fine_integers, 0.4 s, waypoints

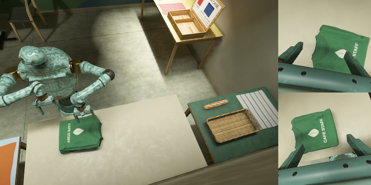R 402 5 1143, 50 10 -86, -3 -99 -13, 110. L 515 254 1124, 42 7 -90, -4 -100 -9, 108. Base. Camera 1012 454 2293, -48 18 -86, 23 97 8
40188,528,114303,-29195,1009,-7748,11000,51527,25445,112366,-29865,836,-6632,10788,0,0,0

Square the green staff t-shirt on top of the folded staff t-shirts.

done
